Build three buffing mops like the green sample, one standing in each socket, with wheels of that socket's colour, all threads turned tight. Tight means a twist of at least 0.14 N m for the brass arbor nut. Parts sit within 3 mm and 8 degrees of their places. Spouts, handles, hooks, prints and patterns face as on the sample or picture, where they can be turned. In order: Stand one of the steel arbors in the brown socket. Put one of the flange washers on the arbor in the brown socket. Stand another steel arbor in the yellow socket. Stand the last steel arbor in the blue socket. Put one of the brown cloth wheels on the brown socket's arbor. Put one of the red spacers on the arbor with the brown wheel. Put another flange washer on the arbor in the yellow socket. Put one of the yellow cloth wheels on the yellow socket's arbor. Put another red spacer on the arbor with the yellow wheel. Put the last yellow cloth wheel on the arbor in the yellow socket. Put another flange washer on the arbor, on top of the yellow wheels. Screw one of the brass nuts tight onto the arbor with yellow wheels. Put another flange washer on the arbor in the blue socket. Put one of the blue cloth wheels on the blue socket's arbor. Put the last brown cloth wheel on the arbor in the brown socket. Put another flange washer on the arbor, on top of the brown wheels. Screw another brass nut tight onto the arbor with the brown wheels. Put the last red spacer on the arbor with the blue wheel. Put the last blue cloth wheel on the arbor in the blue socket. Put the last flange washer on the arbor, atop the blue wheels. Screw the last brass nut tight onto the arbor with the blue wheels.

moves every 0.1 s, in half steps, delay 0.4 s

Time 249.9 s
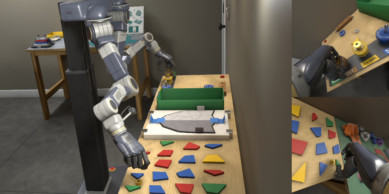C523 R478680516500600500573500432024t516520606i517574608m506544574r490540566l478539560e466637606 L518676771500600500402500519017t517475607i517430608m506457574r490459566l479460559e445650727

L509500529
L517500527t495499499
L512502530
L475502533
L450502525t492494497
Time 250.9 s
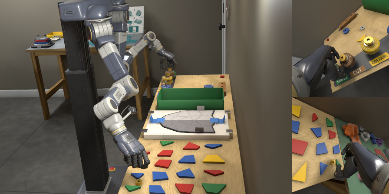C523 R478680517500600500573500432024t516520606i517574608m506544574r490540566l478539560e466637607 L520676779500600500402500519015t516474606i517432608m506457574r490459566l479460559e448654737

L481502485i501507498
L510500498i502511497
L535498516i501509497
L527500515i501507498
Li500502499
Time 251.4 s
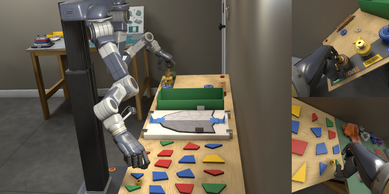C523 R478680516500600500573500432024t516520606i517574608m506544574r490540566l478539560e466637606 L517676773500600500402500519019t517475607i516426609m506457574r490459566l479460559e445651727

Li499498501
hold
Li499497501
Lt500498500i500501501
L499500504t501495500i501505501
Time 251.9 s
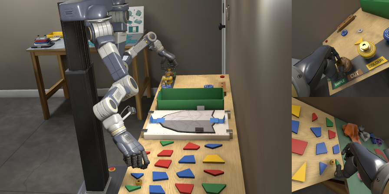C523 R478680516500600500573500432024t516520606i517574608m506544574r490540566l478539560e466637607 L522675775500600500402500519014t517475607i518435606m506457574r490459566l479460559e446653735

L499500506i501505500
hold
Lt500496498i500505497m500500499
L502502502t501488494i502512493m500500497r500500497l500500498
L504502501t502482490i504518489
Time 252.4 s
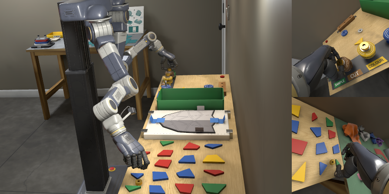C523 R478680516500600500573500432024t516520606i517574608m506544574r490540566l478539560e466637607 L522675774500600500402500519012t517472607i518434609m506457574r490459566l479460559e446653735

L506500501t502481491m500500497r500500497l501500497
L510500500t502483493i504517491m500500497r500500497
L512500500t501485494i503516492m500500497l501499498
L514500498t501483493i502517491m500500497r500500497l500500498
L512502498t501480491i499517489m500500497l500500498
